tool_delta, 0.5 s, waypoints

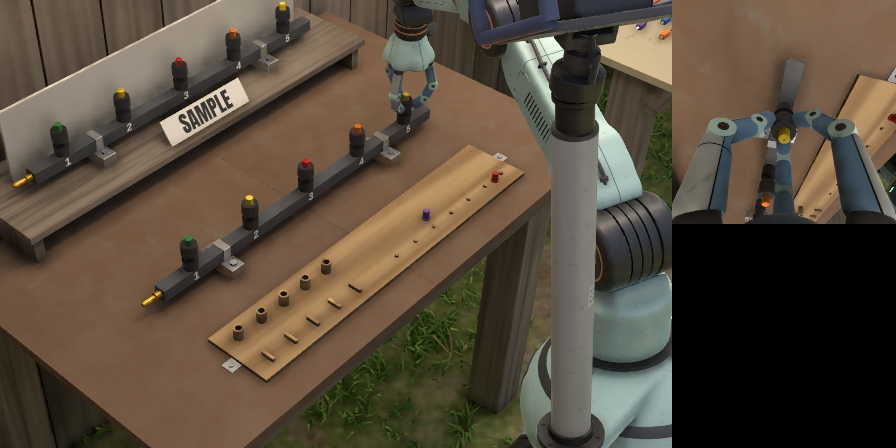R 152 1216 1773, 0 100 0, 52 0 -86, 23, tips 0 -20 145, 17 10 146, -18 9 146. Base. Camera 2109, 1 65 76, 100 -2 0

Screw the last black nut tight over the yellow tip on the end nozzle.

R500500499500500481509t500495500i503502500m497502500 B500500500
